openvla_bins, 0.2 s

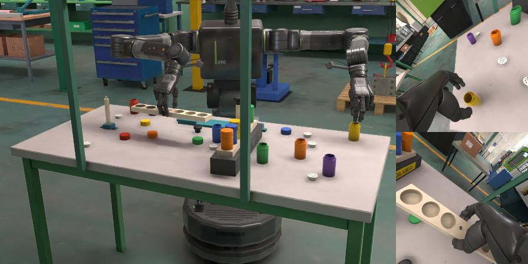R -107 -80 1776, 2 94 33, -49 30 -82, 47, tips 15 15 124, 23 77 125, 7 77 125, -10 43 56, -22 41 51. L 574 -60 1715, 3 94 34, 7 -34 94, 54, tips 15 -12 124, 24 -81 126, 6 -82 125, -10 -40 66, -21 -39 59. Base. Camera 632, -3 -94 -34

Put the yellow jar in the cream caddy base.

152 118 153 129 126 127 86 128 128 128 128 128 128 128 128 128 128 128 128 128 128 128 128 128 128 128 128 128 143 128 128 128 128 128 128 128 128 128 128 128 128 128 128 128 128 128 128
